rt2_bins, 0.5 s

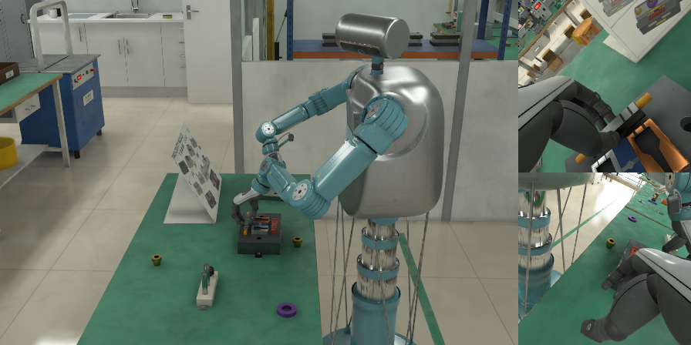R 323 -220 102, -34 -1 -94, 1 100 -1, 34, tips 15 13 124, 15 80 126, 6 43 74. L 458 0 68, -7 -2 -100, -100 2 7, 9, tips 16 -35 124, 24 -59 125, 6 -59 125. Base. Camera 308 1810 983, 5 -93 -38, -100 -5 -1

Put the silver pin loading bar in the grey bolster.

0 128 128 128 128 128 128 163 128 128 128 128 128 128 128 128 128 128 128 125 137 128 128 255 128 128 128 128 128 128 128 128 128 128 128 128
